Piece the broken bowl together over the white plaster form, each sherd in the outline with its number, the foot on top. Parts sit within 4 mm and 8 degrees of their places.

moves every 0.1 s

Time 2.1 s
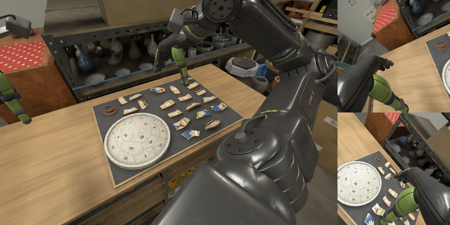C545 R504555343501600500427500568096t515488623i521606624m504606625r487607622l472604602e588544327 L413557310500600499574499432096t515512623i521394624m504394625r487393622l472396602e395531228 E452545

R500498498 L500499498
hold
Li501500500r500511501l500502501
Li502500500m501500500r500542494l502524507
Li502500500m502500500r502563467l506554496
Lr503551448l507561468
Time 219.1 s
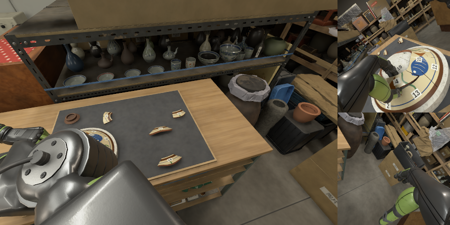C545 R620555217500600499572500569096t515488623i521606624m504606625r487607622l472604602e599544133 L387626317538592497408537486031t514476625i524432625m506429625r490457556l478458551e390568267 E546546

hold
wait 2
L501500499
Lt502488497
L501499499
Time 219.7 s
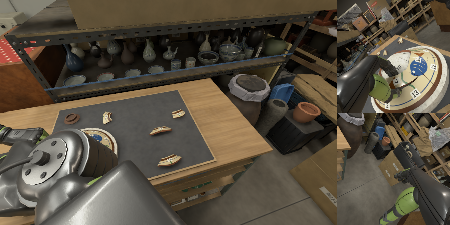C545 R620555217500600499572500569096t515488623i521606624m504606625r487607622l472604602e599544133 L386626317538592497408537486031t514476624i524432625m506429625r490457556l478458551e390568266 E546546

hold
hold
hold
Lt500494499i500503499m500503499
Lt499500500i500501500m500501500
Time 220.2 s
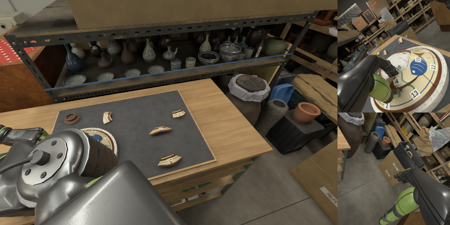C545 R620555217500600499572500569096t515488623i521606624m504606625r487607622l472604602e599544133 L387626316538592496408537486031t515476624i524432625m506428625r490457556l478458551e390568266 E546546

Lt500502500i500498500m500498500
Lt500504500i500495500m500496500
Lt501506500i500491500m500493500r500501502l500501501
Li500493500m500496500r500503503l501502505
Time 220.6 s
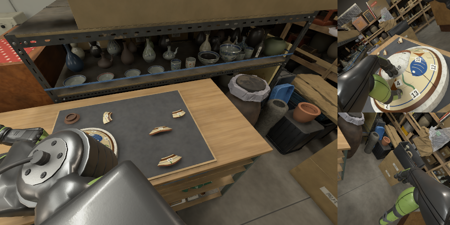C545 R620555217500600499572500569096t515488623i521606624m504606625r487607622l472604602e599544133 L387626316538592496408537486040t514480624i524427625m507425625r490458556l478458551e390568266 E546546

Lr500502506l500501503
Lt500501500i500499500r500501504l501502504
Lr500500503l501502503
L500498500r500500502
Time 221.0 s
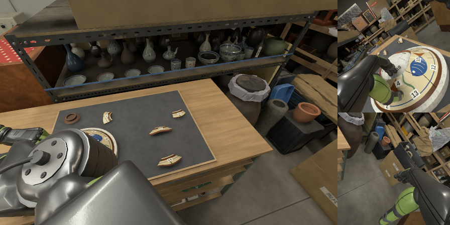C545 R620555217500600499572500569096t515488623i521606624m504606625r487607622l472604602e599544133 L386626316538592496408537486045t515483625i524423625m507423625r490460562l479461556e390568266 E546546

L499497500r500500502l500500502
L498495500r500500502
L496492500r500500502l500500501
L493488500r500500502l500500502
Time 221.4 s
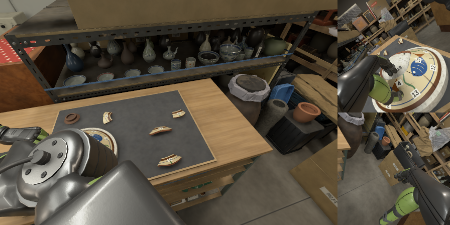C545 R620555217500600499572500569096t515488623i521606624m504606625r487607622l472604602e599544133 L385624316538592497408537486046t515484625i524423625m507423626r490460564l479461558e390567266 E546546

L492486500
L492485500
L493488500
L497493500
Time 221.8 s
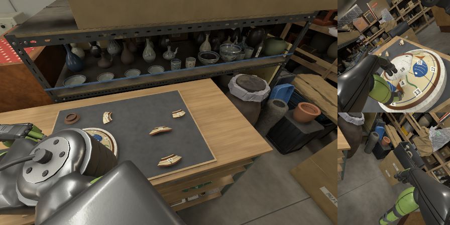C545 R620555217500600499572500569096t515488623i521606624m504606625r487607622l472604602e599544133 L381618316538592497408537486046t515484625i524423625m507423626r490460566l478461560e389564268 E546546

hold
hold
hold
L503494501501503500500t500501500i500499500
L508487503502506501500
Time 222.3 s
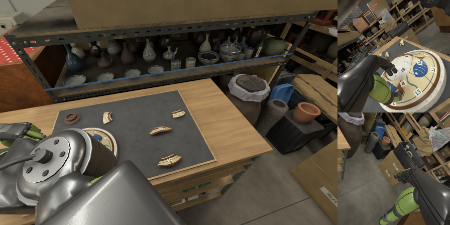C545 R620555217500600499572500569096t515488623i521606624m504606625r487607622l472604602e599544133 L381617316538592496408537488046t515484625i524423625m507423626r490460566l478461560e389564268 E546546

L521481510505511503500e497480495
L534480516507515504500e497473496
L547484521507517504500e498480500
L555488524507518504500e499489506
